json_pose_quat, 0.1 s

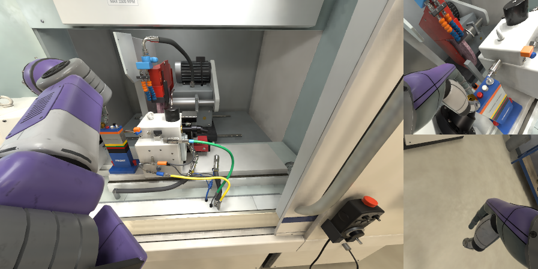R 60 -373 639, -48 4 -88, 68 -62 -40, 13, tips 14 27 125, 15 67 125, 6 43 74, -10 40 66. L 238 752 1181, 0 -1 -100, -97 -24 0, 8, tips 19 -31 124, 15 -63 125, 6 -45 62, -10 -43 56. Base. Head 37 31. Camera 75 53 1457, 68 52 -52, 60 -80 0
{"right": {"position": [0.060, -0.373, 0.639], "rotation": [0.124, -0.875, -0.416, 0.213], "gripper": 0.013, "thumb": [0.014, 0.027, 0.125], "index": [0.015, 0.067, 0.125], "middle": [0.006, 0.043, 0.074], "ring": [-0.010, 0.040, 0.066]}, "left": {"position": [0.238, 0.752, 1.181], "rotation": [0.003, 0.787, -0.617, 0.004], "gripper": 0.008, "thumb": [0.019, -0.031, 0.124], "index": [0.015, -0.063, 0.125], "middle": [0.006, -0.045, 0.062], "ring": [-0.010, -0.043, 0.056]}, "base": [0.000, 0.000, 0.000], "head": [0.649, 0.549]}

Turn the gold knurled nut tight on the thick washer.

{"right": {"position": [0.060, -0.372, 0.640], "thumb": [0.015, 0.028, 0.124], "index": [0.015, 0.066, 0.125]}, "left": {"position": [0.236, 0.754, 1.181], "rotation": [0.002, 0.779, -0.627, -0.001], "gripper": 0.000, "thumb": [0.014, -0.057, 0.114], "index": [0.020, -0.036, 0.113], "ring": [-0.010, -0.043, 0.055]}}
